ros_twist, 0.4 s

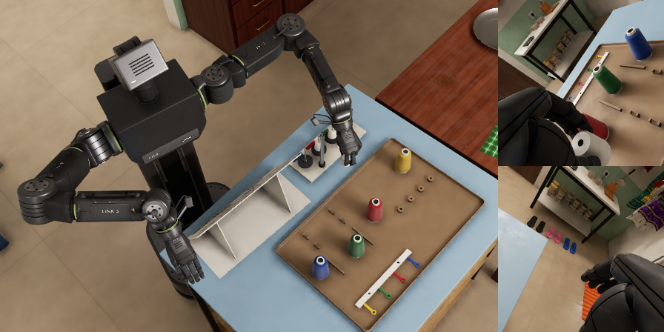R 534 -118 396, 0 0 -100, 100 0 0, 81, tips 13 -10 103, 18 89 104, 3 90 105, -11 90 102, -24 88 86. L 398 474 212, 1 1 -100, -99 15 -1, 22, tips 12 -21 104, 21 -56 106, 5 -56 105, -8 -35 47, -18 -35 43. Base. Camera 1179 -143 1763, -51 18 -84, 49 86 -11

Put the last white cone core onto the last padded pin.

right_twist: {linear: {x: -0.001, y: 0.000, z: 0.000}, angular: {x: 0.00, y: 0.00, z: 0.00}}
right_gripper: {position: 0.081}
right_thumb: {thumb_x: 0.000, thumb_y: 0.000, thumb_z: 0.000}
right_index: {index_x: 0.000, index_y: 0.000, index_z: 0.000}
right_middle: {middle_x: 0.000, middle_y: 0.000, middle_z: 0.000}
right_ring: {ring_x: 0.000, ring_y: 0.000, ring_z: 0.000}
right_little: {little_x: 0.000, little_y: 0.000, little_z: 0.000}
left_twist: {linear: {x: -0.216, y: -0.073, z: 0.068}, angular: {x: 0.00, y: -0.01, z: -0.37}}
left_gripper: {position: 0.007}
left_thumb: {thumb_x: 0.000, thumb_y: 0.000, thumb_z: 0.000}
left_index: {index_x: 0.000, index_y: 0.000, index_z: 0.000}
left_middle: {middle_x: 0.000, middle_y: 0.000, middle_z: 0.000}
left_ring: {ring_x: 0.000, ring_y: 0.000, ring_z: 0.000}
left_little: {little_x: 0.000, little_y: 0.000, little_z: 0.000}
cmd_vel: {linear: {x: 0.000, y: 0.000}, angular: {z: 0.000}}
